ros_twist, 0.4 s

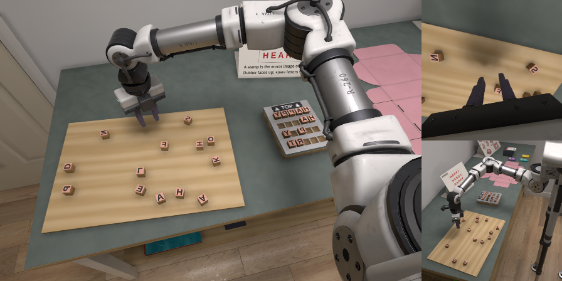R 712 275 80, -1 0 -100, 32 -95 0, 31. Base. Camera 244 208 612, 55 -13 -83, -24 -97 0

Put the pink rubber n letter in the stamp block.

twist: {linear: {x: 0.047, y: 0.253, z: -0.010}, angular: {x: 0.00, y: -0.01, z: -0.67}}
gripper: {position: 0.031}
cmd_vel: {linear: {x: 0.000, y: 0.000}, angular: {z: 0.000}}
